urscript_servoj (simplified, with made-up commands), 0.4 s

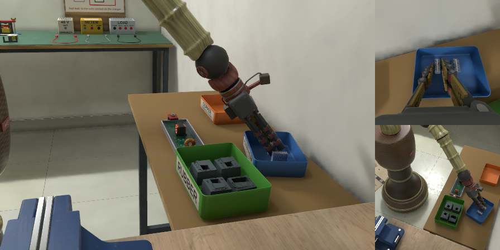R joints 13 67 2 67 48 5 128, 938 -186 37, 63 -8 -77, -13 -99 0, 24. Torso joints 270. Camera 580 -1002 451, 14 91 -40, 99 -13 4
servoj([0.2210, 1.1694, 0.0422, 1.1762, 0.8371, 0.0807, 2.2390])
rq_move(209)
set_torso([0.270])

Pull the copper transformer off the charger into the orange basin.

servoj([0.2215, 1.1442, 0.0311, 1.2101, 0.8234, 0.0825, 2.2521])
rq_move(208)
